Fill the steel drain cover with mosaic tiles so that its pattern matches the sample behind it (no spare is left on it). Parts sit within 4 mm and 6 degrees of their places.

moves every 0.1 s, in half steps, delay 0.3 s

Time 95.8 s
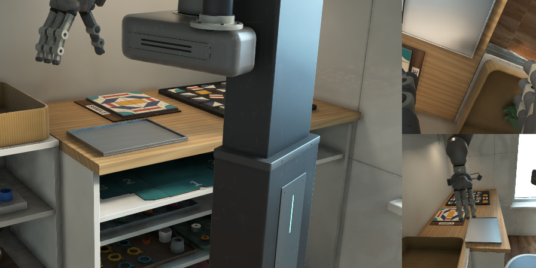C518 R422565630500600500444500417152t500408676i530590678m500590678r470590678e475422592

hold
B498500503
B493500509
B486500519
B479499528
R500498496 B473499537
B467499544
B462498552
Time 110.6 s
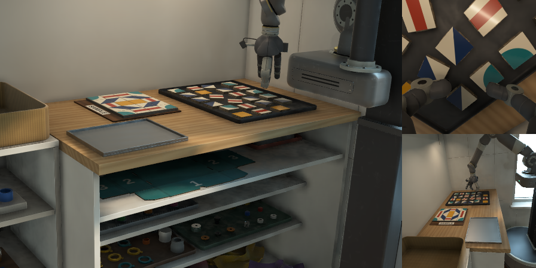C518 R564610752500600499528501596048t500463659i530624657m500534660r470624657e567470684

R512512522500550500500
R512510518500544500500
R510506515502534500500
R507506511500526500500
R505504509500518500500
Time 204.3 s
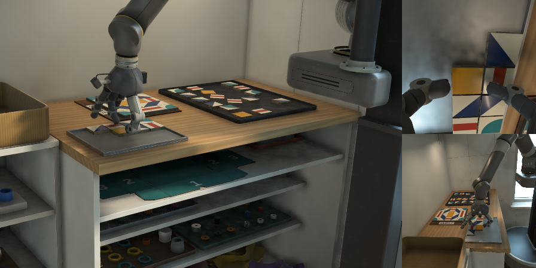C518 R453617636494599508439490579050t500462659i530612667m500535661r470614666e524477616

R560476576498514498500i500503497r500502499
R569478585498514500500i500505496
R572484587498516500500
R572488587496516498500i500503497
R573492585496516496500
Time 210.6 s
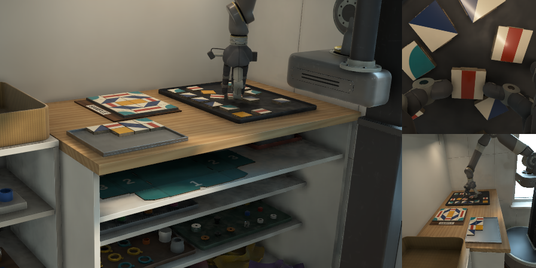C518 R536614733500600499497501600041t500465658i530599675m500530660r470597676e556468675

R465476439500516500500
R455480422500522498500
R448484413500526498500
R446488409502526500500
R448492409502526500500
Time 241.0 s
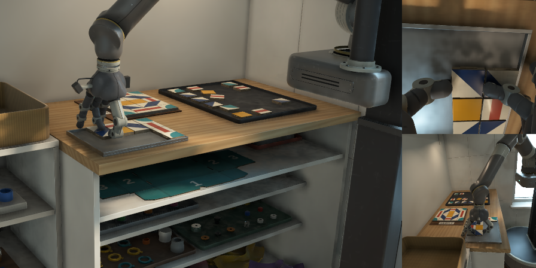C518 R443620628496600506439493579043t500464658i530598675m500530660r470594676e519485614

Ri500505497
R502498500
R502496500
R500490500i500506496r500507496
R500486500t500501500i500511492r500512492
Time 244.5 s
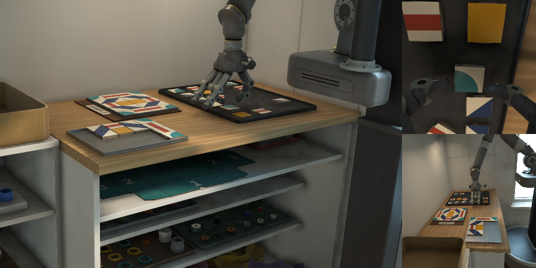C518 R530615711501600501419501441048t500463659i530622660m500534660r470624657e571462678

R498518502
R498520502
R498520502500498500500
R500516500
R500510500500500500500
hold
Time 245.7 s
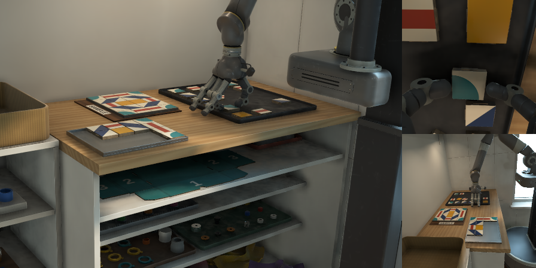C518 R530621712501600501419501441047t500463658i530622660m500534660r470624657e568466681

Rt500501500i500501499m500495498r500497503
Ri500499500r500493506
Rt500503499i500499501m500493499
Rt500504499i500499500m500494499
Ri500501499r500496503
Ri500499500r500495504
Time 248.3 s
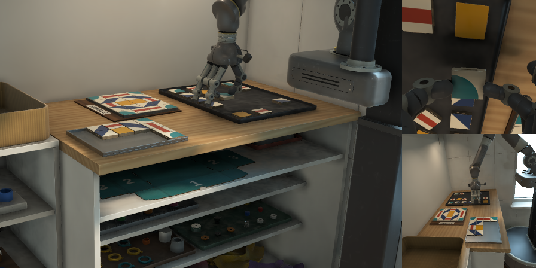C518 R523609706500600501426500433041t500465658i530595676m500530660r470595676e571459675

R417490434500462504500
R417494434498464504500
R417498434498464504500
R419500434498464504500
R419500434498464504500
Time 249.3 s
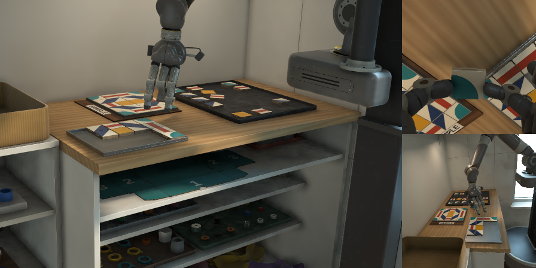C518 R475605669494600496490495401041t500465658i530595676m500530660r470595676e550467667

R419506436496464504500
R417510434496464504500
R417514436498464504500
R417518434498464504500
R421520438498466504500
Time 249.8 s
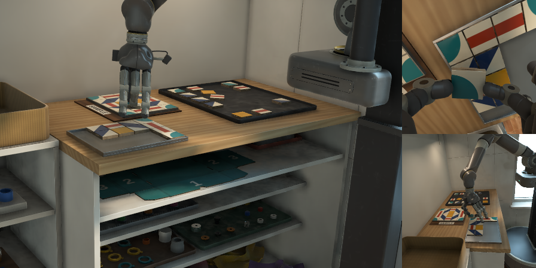C518 R452607650494599490525492404041t500465658i530595676m500530660r470595676e536480664

R428520443496470502500
R439518451498474502500
R450520462498478502500
R465516474498484502500
R478514483500492502500
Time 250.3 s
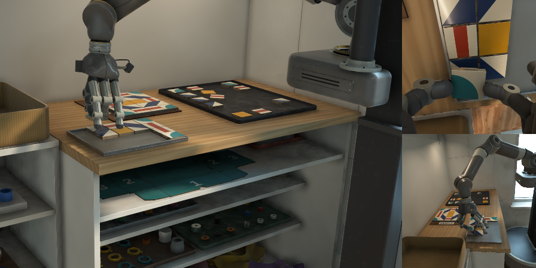C518 R431612634497599486554490416041t500465658i530595676m500530660r470595676e521499656

R489510491500496502500
R495506495500498502500
R498502500
hold
hold
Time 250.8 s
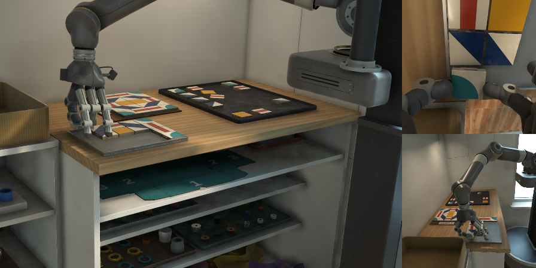C518 R426616630498599485561490422041t500465658i530595676m500530660r470595676e517507651

hold
R500502500
R500506498500500502500
R500510498
R500510500
R500508500
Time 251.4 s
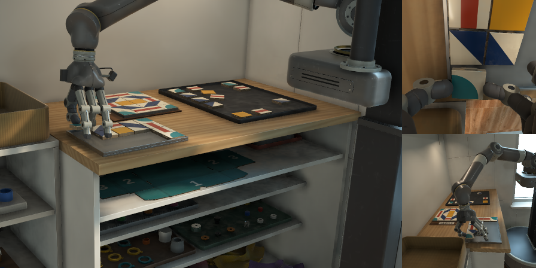C518 R425617629497599485561490422041t500465658i530595676m500530660r470595676e517507651

R500506500
hold
R502500502
R502500502503500494500
R500500500507500489500
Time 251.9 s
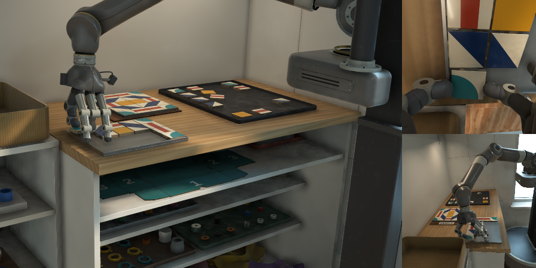C518 R425619629497599485561490422041t500465658i530595676m500530660r470595676e516508651

R498502498509498489500
R498500498509498489500
hold
R498500502502500498500
hold
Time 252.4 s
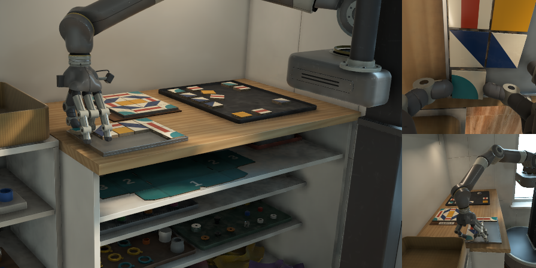C518 R426619629505599491561490421041t500465658i530595676m500530660r470595676e513513645

hold
hold
Rt500504499m500494498
Rt500499500m500499500
Rt500498500m500502500
Rt500497500m500503500
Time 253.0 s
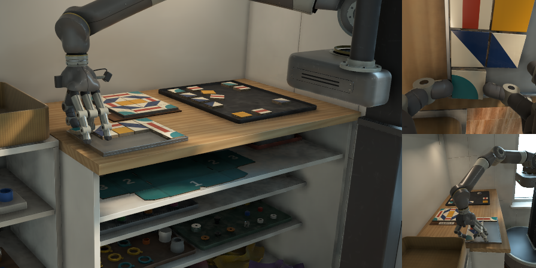C518 R425619630506599491561490421041t500465658i530595676m500530660r470596676e513513644

Rt500496501m500505500
Rt500497500
hold
R500496500
R500492500
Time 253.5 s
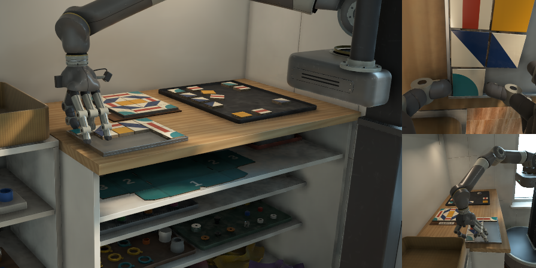C518 R425619630506599491561490421048t500462659i530595676m500534660r470596676e513513644

R500486500i500504498m500501500r500504498
R503482506500502500500t500501500i500515492r500515492
R506476515500504500500i500517491r500517491
R515472530502508500500i500520488r500516490
R526472549502516500500t500501500i500516489r500514490
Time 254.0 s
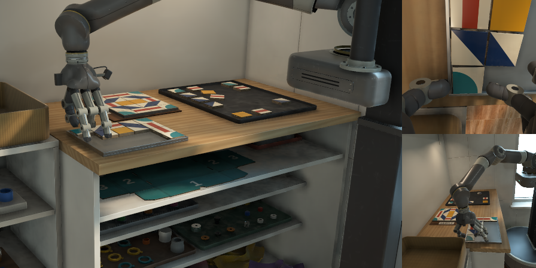C518 R425616630506599492560490421050t500461659i530600673m500535660r470600673e513511644

R538474573500524500500i500511492r500512491
R547476594500528500500i500505495
R554480605502532500500r500504497
R556482605502534500500i500503497
R556486605502534500500i500503497
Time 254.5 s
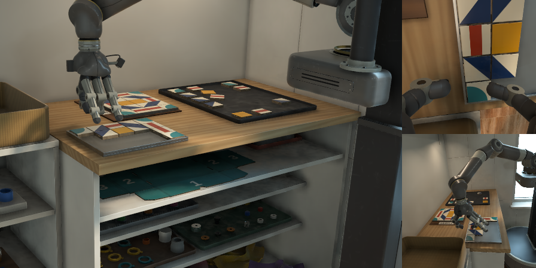C518 R434609646503600492546491412050t500462659i530622659m500535660r470623658e521499655

R556492607502534500500i500503497r500501498
R556496607502534498500i500503497
R554498605502532498500i500503497r500503497
R552498605502532500500i500506494r500503497
R556500605502534500500r500503497
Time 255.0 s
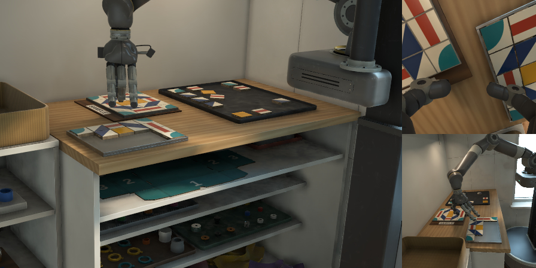C518 R449606676501600494514494401049t500462659i530618662m500535660r470621660e534488669

R556498607504534498500r500503497
R554498605502532498500r500503497
R554498605502532498500r500503497
R556500607502534498500
R554500607502534498500r500503497
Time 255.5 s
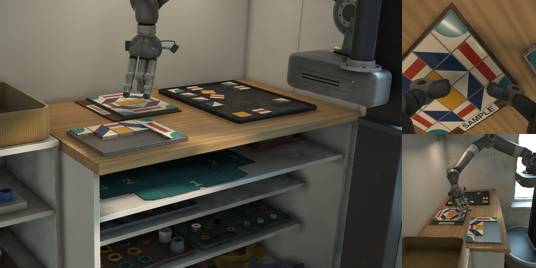C518 R464606705499600496483496402049t500462659i530619662m500535660r470619662e544485679

R554502605504534498500r500503497
R554506607504534498500
R554508607502534500500
R554512605502532500500
R556514607504532498500r500506495
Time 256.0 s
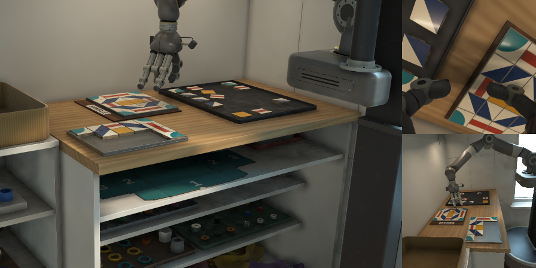C518 R480606735499600498451498413049t500462659i530619662m500535660r470616664e552489688

R553518601502532498500
R547520594502530498500
R541520579502524498500r500505496
R531518562502520498500r500505496
R521516543502514498500r500505496
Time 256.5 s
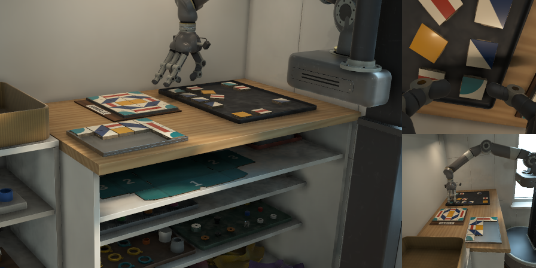C518 R495611763500600499427500432049t500462659i530619662m500535660r470618663e556502697

R515514528502508498500r500504496
R508510517502504500500
R503506508
hold
hold
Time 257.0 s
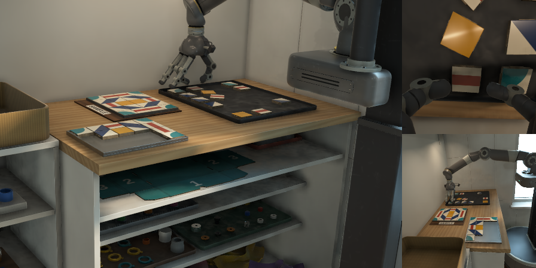C518 R501615775501600500419501441049t500462659i530619662m500535660r470623658e557512701

R500500500
hold
R500500500500502500500
hold
hold
R500508500
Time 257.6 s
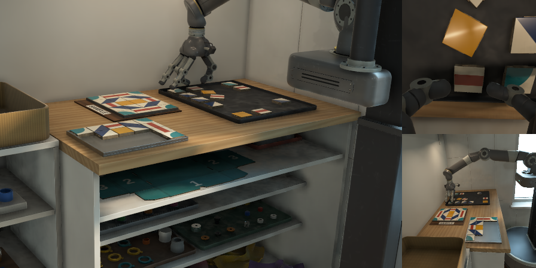C518 R501615775501600501419501441049t500462659i530619662m500535660r470624657e557513701

R500518502
R498522502
R498520502502502500500
R500514500
R500508500500500500500
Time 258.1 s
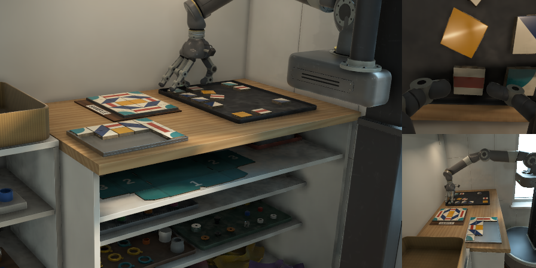C518 R501618775501600500419501442049t500462659i530619662m500535660r470624657e556515701

hold
R500504500
Rr500499501
hold
Rt500504499m500495499
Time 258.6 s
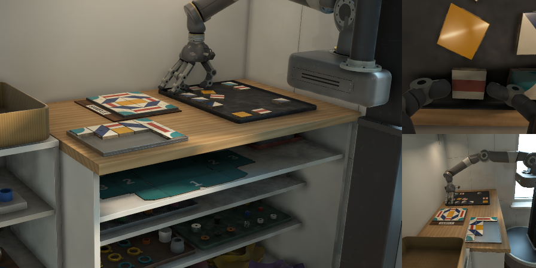C518 R500621775500600501418501442049t500462659i530619662m500535660r470625656e556516701

Rt500505499
Rm500495500
Rm500495500
Rt500501499
Rt500503499i500503497m500493498r500495505
Ri500501499r500493506
Rt500504499i500501500m500493498r500493506
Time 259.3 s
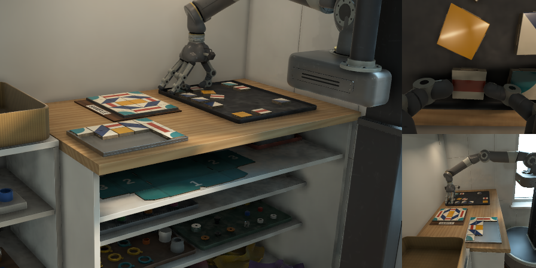C518 R500621775500600501418501442042t500466658i530619662m500531660r470625656e556516701

Ri500501500r500493506
Rt500505498i500499500m500492497r500493506
Ri500497502
Rt500506498i500497503m500491497r500493506
Rt500507498i500499501m500490496r500492506
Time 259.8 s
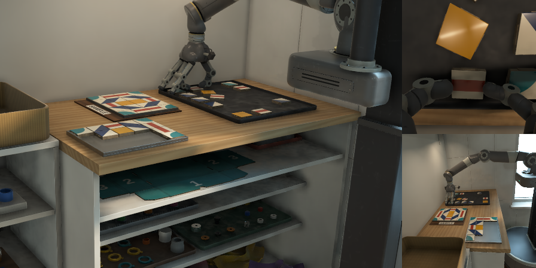C518 R500620775500600500419500442041t500465658i530617663m500530660r470623658e556516702

R504502502i500498501m500489496
hold
R502500502t500508497i500496503m500487495r500492506
R502498502i500493505
R502496502
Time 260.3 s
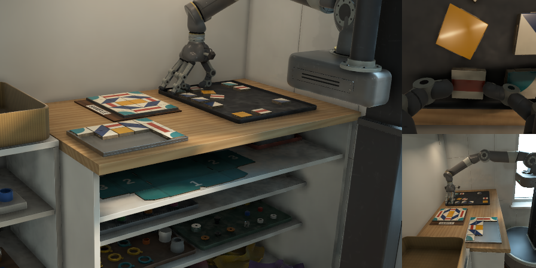C518 R500620775499600500419500442041t500465659i530612667m500530660r470621660e557516702

R502492502i500497502r500492506
R502488502
R502482502r500492505
R500478500r500492505
R498476498t500507497m500489496r500492505
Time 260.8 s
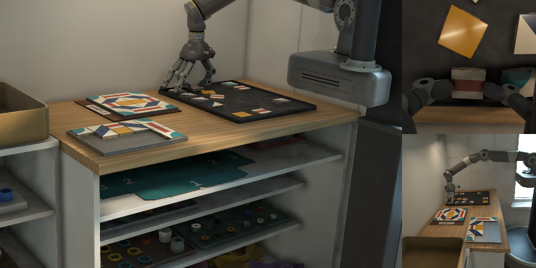C518 R500618775500600501419501442041t500465659i530607671m500530660r470614665e556515701

R497474492500502500500t500505498i500499500m500493498r500492505
R492472481500506500500i500500499m500494498r500492505
R484474462498512500500i500500499r500493503
R476474445498516500500t500504498i500497502r500497501
R468476426498520500500t500505498i500494503m500493497
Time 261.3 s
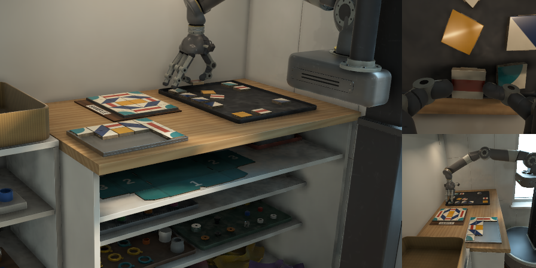C518 R500612773501600501417501444041t500465659i530606671m500530661r470602673e557509700

R460480409496524500500i500494503m500492497r500499500
R459484401496528500500t500506498i500496502m500491497r500498501
R459488401496528502500t500507497i500495502m500490496r500497502
R459490403498528502500i500495502m500488495
R459494403498528502500t500508497
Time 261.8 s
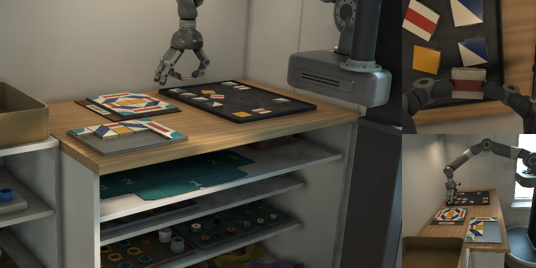C518 R490606752501600499407500463041t500465658i530600674m500530660r470598674e553493691

R457498402496526502500i500498501
R457500402496526502500r500499500
R459500403496526502500i500499501
R459500401496528502500
R459500403498528502500
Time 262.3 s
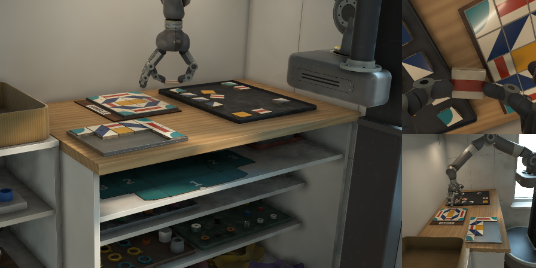C518 R480605728499600497401498486041t500465659i530596676m500530660r470595676e549483682

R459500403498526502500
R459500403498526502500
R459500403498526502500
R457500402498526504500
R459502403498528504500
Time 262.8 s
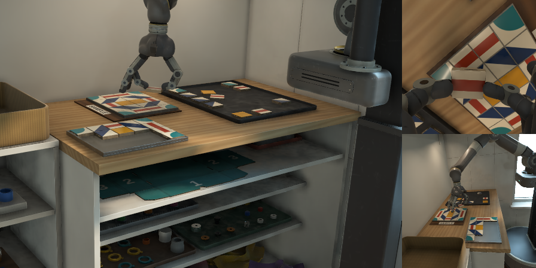C518 R468605700496600495401497512041t500465659i530595676m500530660r470595676e542477669

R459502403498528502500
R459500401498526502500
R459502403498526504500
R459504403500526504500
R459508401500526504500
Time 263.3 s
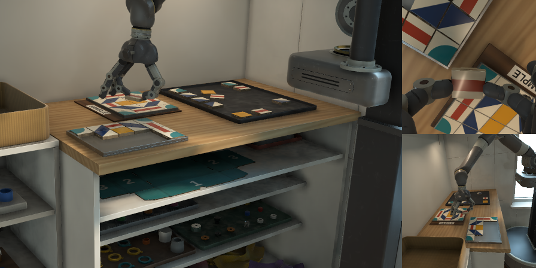C518 R456606673493600495408495538041t500465659i530595676m500530660r470595676e535474654

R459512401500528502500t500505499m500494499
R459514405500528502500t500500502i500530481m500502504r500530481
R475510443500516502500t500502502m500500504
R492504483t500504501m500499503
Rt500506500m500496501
